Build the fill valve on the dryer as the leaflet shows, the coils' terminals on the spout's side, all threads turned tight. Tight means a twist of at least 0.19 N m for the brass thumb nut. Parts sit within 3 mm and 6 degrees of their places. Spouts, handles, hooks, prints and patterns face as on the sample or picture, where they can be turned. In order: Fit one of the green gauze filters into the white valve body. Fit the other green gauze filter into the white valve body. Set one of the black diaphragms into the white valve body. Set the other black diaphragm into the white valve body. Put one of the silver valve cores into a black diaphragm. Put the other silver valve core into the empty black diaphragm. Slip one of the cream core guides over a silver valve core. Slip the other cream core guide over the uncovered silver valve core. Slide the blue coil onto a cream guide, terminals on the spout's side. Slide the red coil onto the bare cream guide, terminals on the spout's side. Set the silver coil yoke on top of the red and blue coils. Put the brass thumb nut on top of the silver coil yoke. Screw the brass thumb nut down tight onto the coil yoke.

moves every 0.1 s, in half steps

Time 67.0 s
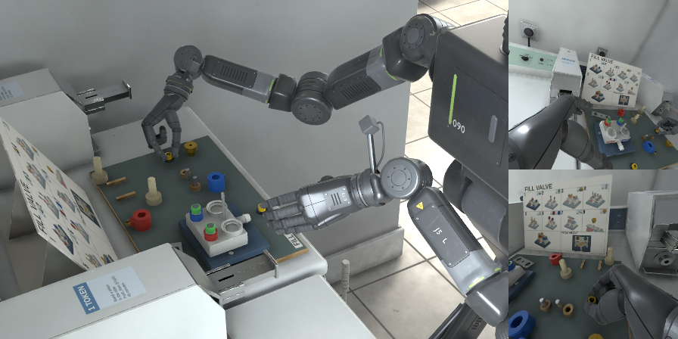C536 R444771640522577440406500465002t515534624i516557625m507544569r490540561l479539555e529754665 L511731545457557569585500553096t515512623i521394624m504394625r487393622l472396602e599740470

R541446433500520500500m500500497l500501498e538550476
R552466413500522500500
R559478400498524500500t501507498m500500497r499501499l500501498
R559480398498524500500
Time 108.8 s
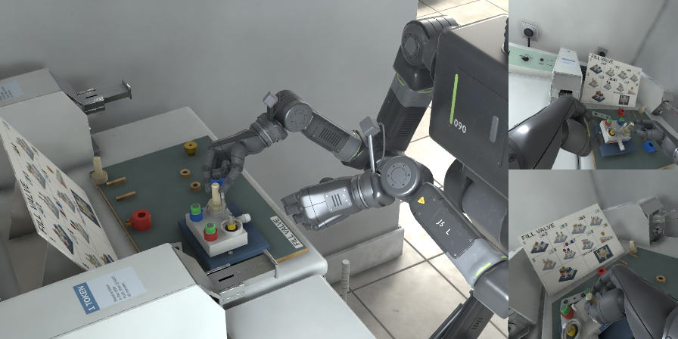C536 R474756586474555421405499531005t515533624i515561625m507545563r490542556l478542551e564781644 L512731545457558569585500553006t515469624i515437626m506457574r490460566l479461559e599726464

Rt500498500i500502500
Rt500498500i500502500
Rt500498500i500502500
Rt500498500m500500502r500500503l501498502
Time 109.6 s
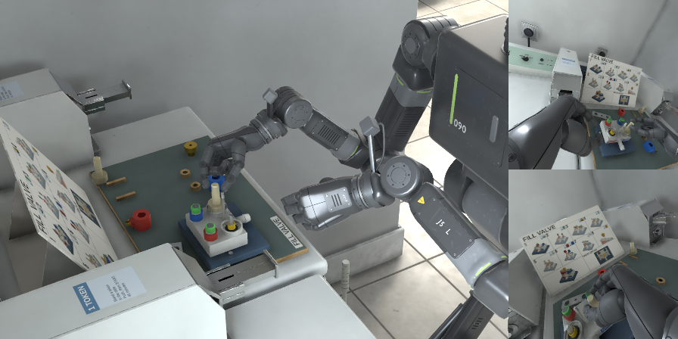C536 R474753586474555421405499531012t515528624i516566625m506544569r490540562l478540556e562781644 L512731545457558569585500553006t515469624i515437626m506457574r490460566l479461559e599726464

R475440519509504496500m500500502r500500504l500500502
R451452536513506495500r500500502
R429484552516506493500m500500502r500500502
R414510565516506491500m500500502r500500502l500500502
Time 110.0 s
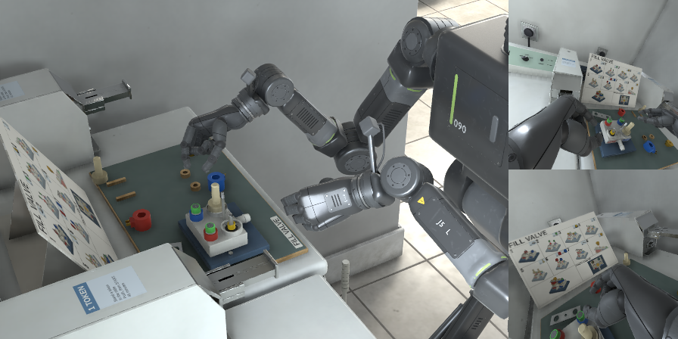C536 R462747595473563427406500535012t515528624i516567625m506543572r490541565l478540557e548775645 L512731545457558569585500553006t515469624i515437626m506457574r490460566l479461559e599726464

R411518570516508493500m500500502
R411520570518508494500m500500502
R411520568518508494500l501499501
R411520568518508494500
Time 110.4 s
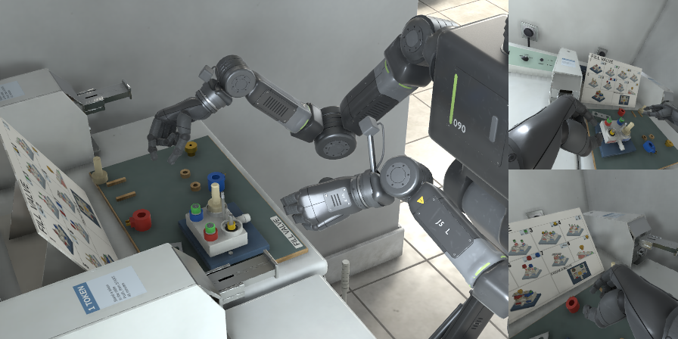C536 R444752609474573437408501539012t515528624i516567625m506543574r490540566l479539559e538768651 L512731545457558569585500553006t515469624i515437626m506457574r490460566l479461559e599726464

R411520566518508494500
R411520566518508494500
R411520566518508494500
R414520565518508494500
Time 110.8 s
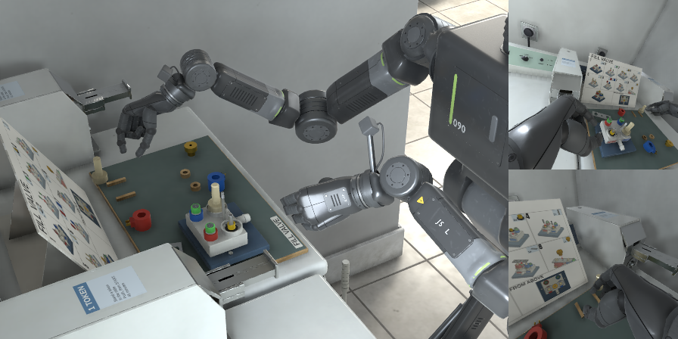C536 R425757624475581447410501544012t515528624i516567625m506543574r490540566l479539560e528759653 L511731545457558569585500553006t515469624i515437626m506457574r490460566l479461559e599726464

R419518562515506495500
R431516550513506497500
R451510536511504498500
R473504521509504498500
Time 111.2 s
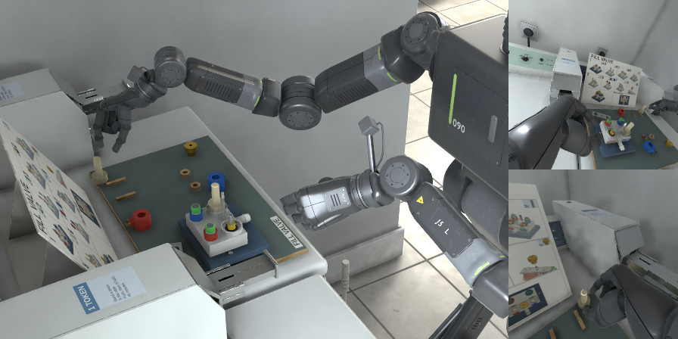C536 R412760634477586455411500547012t515528624i516567625m506543574r490540566l479539560e519749653 L511731545457558569585500553006t515469624i515437626m506457574r490460566l479461559e599726464

R490500508
hold
hold
R502496498
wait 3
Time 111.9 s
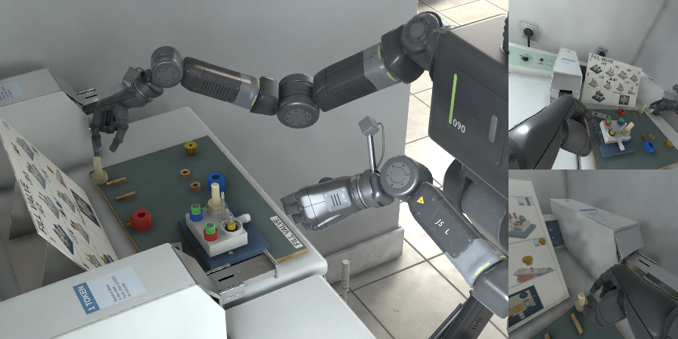C536 R411761634476587456412500547012t515528624i516567625m506543574r490540566l479539560e518747652 L511731545457558569585500553006t515469624i515437626m506457574r490460566l479461559e599726464

hold
hold
R505496497
hold
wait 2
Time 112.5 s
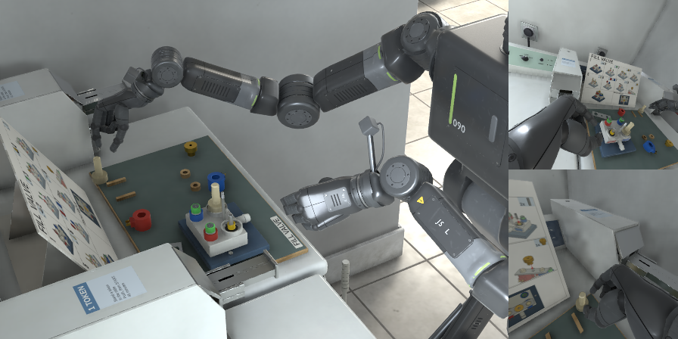C536 R411761634476587456412500547012t515528624i516567625m506543574r490540566l479539560e518747652 L511731545457558569585500553006t515469624i515437626m506457574r490460566l479461559e599726464

R491504494
R480514489
R477522485500498500500
R481524484
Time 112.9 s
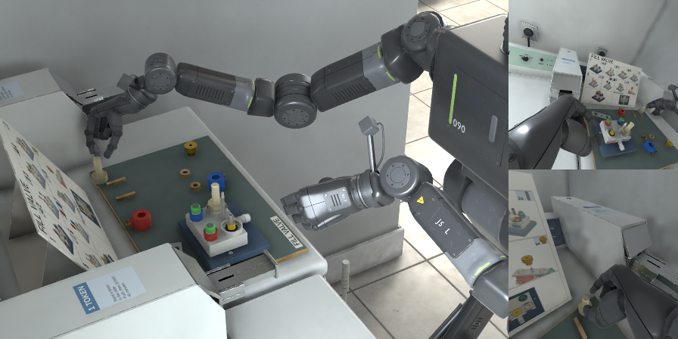C536 R407764632477587456412500547012t515528624i516567625m506543574r490540566l479539560e516746650 L511731545457558569585500553006t515469624i515437626m506457574r490460566l479461559e599726464

R489520485
R496516489
R501508494
hold
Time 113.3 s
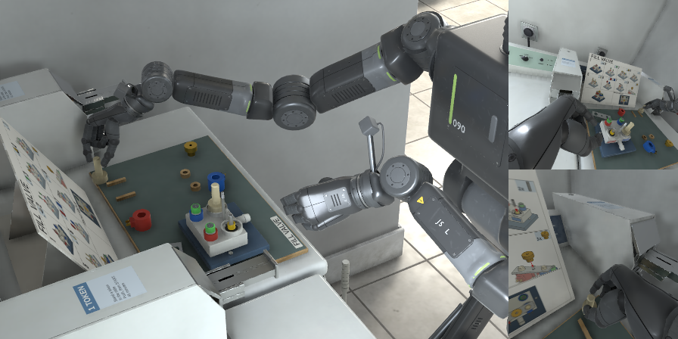C536 R406768630477587456412500547012t515528624i516567625m506543574r490540566l479539560e516745648 L511731545457558569585500553006t515469624i515437626m506457574r490460566l479461559e599726464

R502498498
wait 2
Rt500505500i500495500
R502498500
Ri500495500
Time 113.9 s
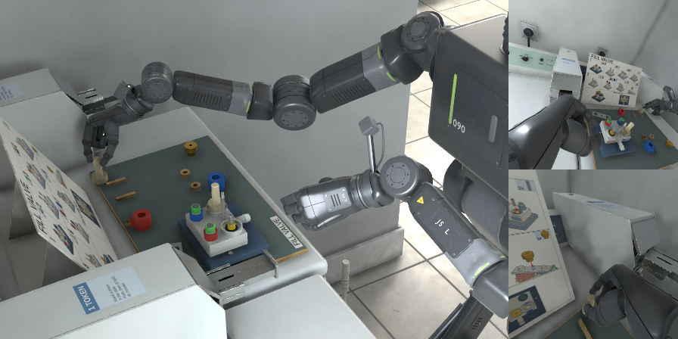C536 R406768630477587456412500547007t515531624i516563626m506543574r490540566l479539560e516745647 L511731545457558569585500553006t515469624i515437626m506457574r490460566l479461559e599726464

R502500498t500504500i500495500
Rt500504500i500495500
R504500499t500501500i500498500
Rt500505498i501495498m500500499r500500498l500500499
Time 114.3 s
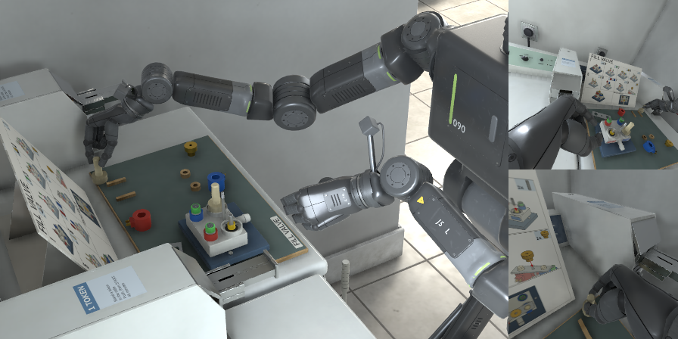C536 R406768630477587456412500547004t515533625i515561626m506543574r490540566l479539560e516745647 L511731545457558569585500553006t515469624i515437626m506457574r490460566l479461559e599726464

R502496498t501508497i502491497m500500497r500500497l500500497
R502482498l501500497
R507466495500498502500t500509497i501491497m500500497r500500497
R524450483500494502500m500500497r500500497l501501497
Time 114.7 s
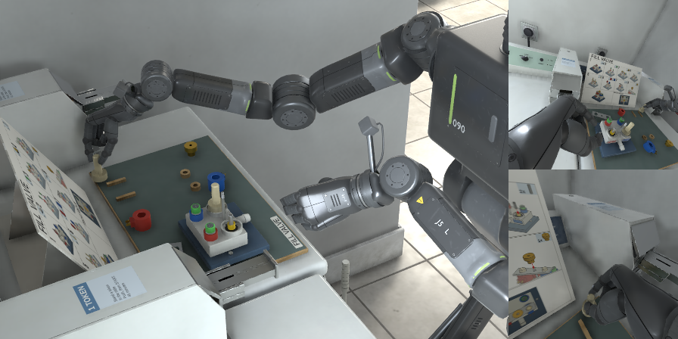C536 R406766630477586456411500546003t515533624i516560626m507544571r490540563l479539557e515745648 L511731545457558569585500553006t515469624i515437626m506457574r490460566l479461559e599726464

R546446467500490500500t501509498m500500497
R564444453500488500500m500500497r500500497l500500498
R574448443500486500500m500500497r500500497l500500498
R579452438500486500500e519524508
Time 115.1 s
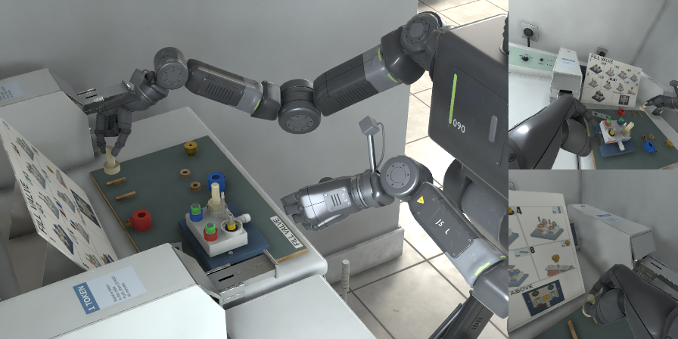C536 R417755622479586454408499540003t515533624i516559625m507544567r491540560l479539554e519750649 L512731545457558569585500553006t515469624i515437626m506457574r490460566l479461559e599726464

R582452436500486498500m500500497r500501497l500501498
R582450436500486498500
R580450436500484500500
R582450436500484500500m500501498r499501499l500501499
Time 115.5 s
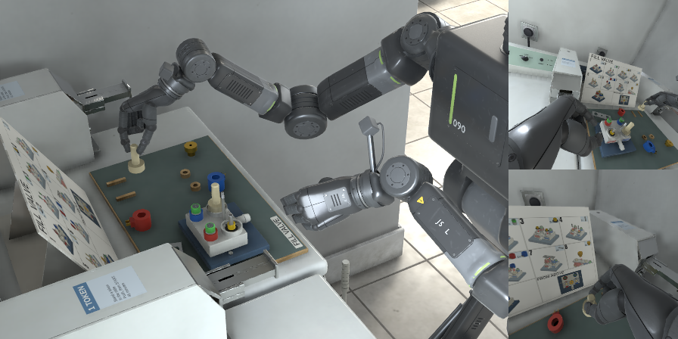C536 R433746609484587453405499531003t515533624i516559625m507544565r491541557l479540552e521753649 L511731545457558569585500553006t515469624i515437626m506457574r490460566l479461559e599726464

R582452436498484498500
R579452438498486498500
R580450436500486500500r500501499
R582450436500486500500
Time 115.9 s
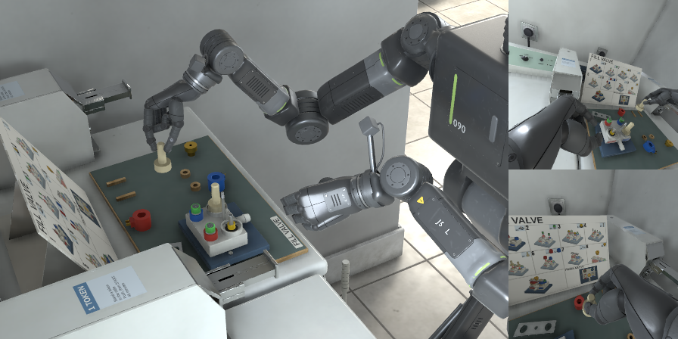C536 R449737596489587451402499522004t515533624i516560625m507545563r490542556l478541551e521754645 L511731545457558569585500553006t515469624i515437626m506457574r490460566l479461559e599726464

R582450436500484500500
R581452438500484498500
R579458438500486498500e485486466
R579472438498486500500e486484489
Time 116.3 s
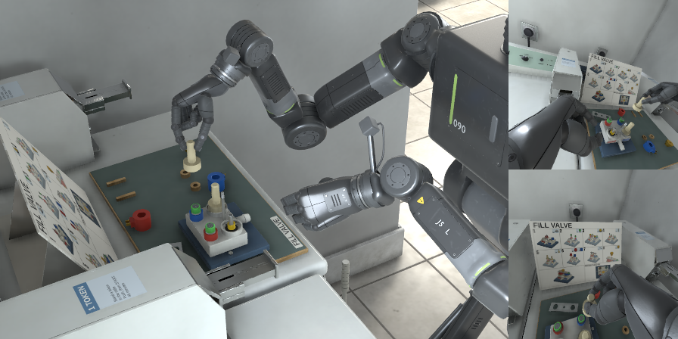C536 R465728583494587451401500512004t515533624i516560625m507545563r490542556l478541551e519752638 L512731545457558569585500553006t515469624i515437626m506457574r490460566l479461559e599726464

R577490441498486500500e489484520
R569522450500486500500e500492539
R554548461500488498500e515512536
R534570475498488498500e530534529
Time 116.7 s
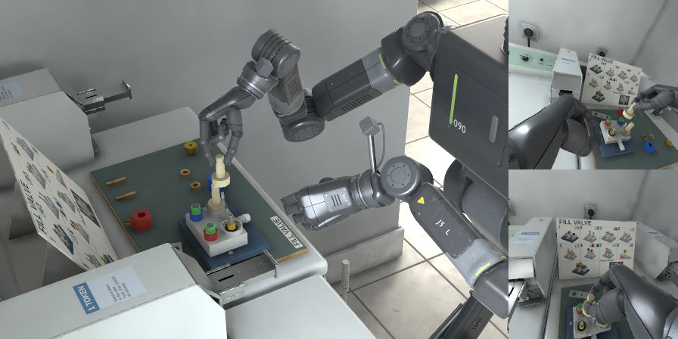C536 R478731573498587450400499503004t515533624i516560625m507545563r490542556l478541551e519751643 L512731545457558570585500553006t515469624i515437626m506457574r490460566l479461559e599726464

R520572484498490500500
R510560494500492500500
R504540499500494500500
R502520500
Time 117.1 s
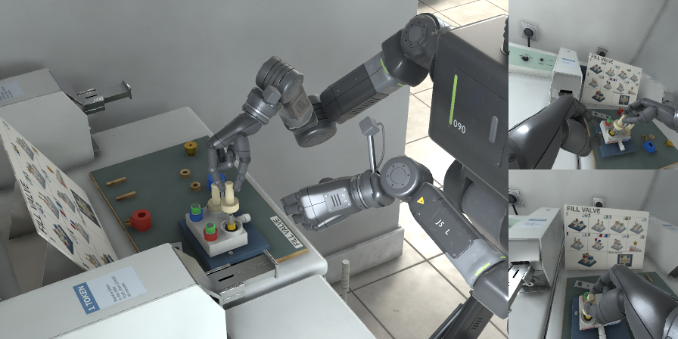C536 R481744571501587450400500497004t515533624i516560625m507545563r490542556l478541551e525758648 L512731545457558569585500553006t515469624i515437626m506457574r490460566l479461559e599726464

R502508500
hold
hold
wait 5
R503498503
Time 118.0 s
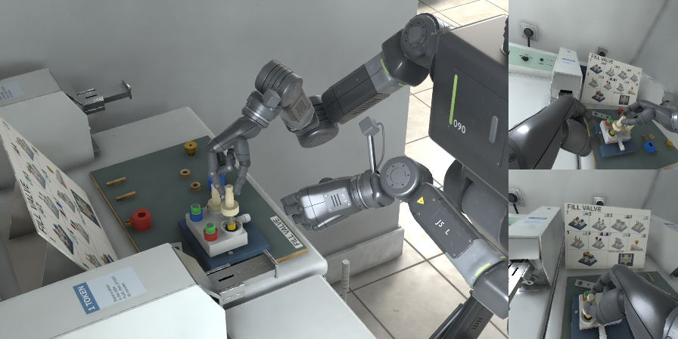C536 R481745571502586450400500497004t515533624i516560625m507545563r490542556l478541551e526759648 L511731545457558569585500553006t515469624i515437626m506457574r490460566l479461559e599726464

hold
hold
R502498500
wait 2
R502506498500500498500
R502514498
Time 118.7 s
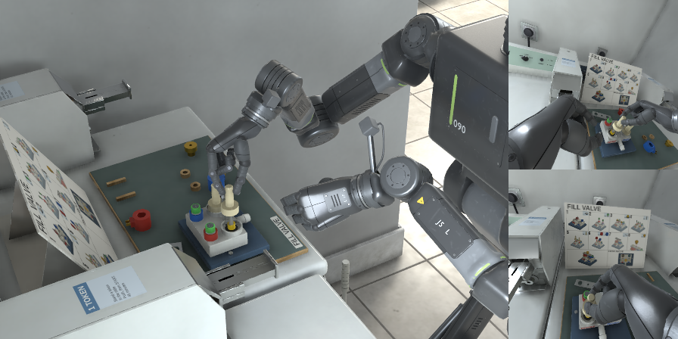C536 R481745571502586450400500497004t515533624i516560625m507545563r490542556l478541551e526759649 L511731545457558569585500553006t515469624i515437626m506457574r490460566l479461559e599726464

R502520498498500498500
R502520500
R502524500
R502530500
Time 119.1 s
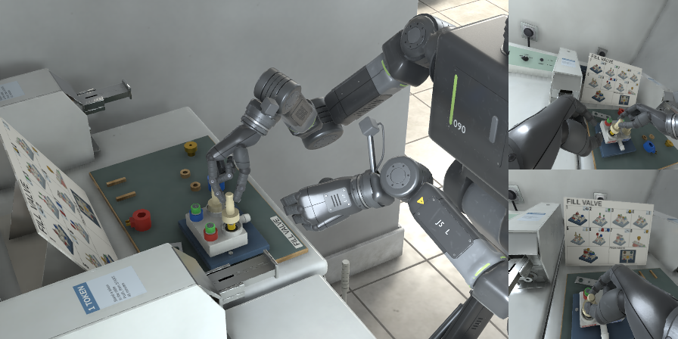C536 R481750571503586449400502496004t515533624i516560625m507545563r490542556l478541551e529761650 L511731545457558569585500553006t515469624i515437626m506457574r490460566l479461559e599726464

R502530500
R504526501
R504514501
hold
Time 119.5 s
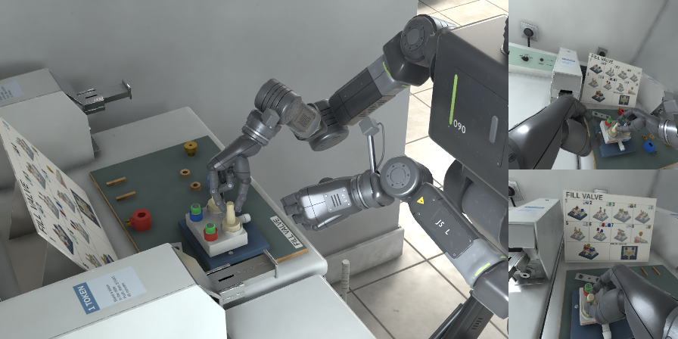C536 R481755571503586449400501496004t515533624i516559625m507545563r490542556l478541551e532763652 L512731545457558569585500553006t515469624i515437626m506457574r490460566l479461559e599726464

hold
hold
Rt501505499i501496499
R500498500t499500500i500500501
